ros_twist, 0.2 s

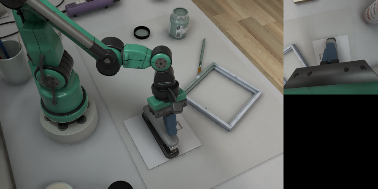R 193 -187 96, 1 -39 -92, -100 -1 0, 0. Camera -32 -467 682, 28 54 -79, 90 -44 2

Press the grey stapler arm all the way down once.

twist: {linear: {x: 0.000, y: 0.000, z: 0.076}, angular: {x: 0.00, y: 0.00, z: 0.00}}
gripper: {position: 0.040}
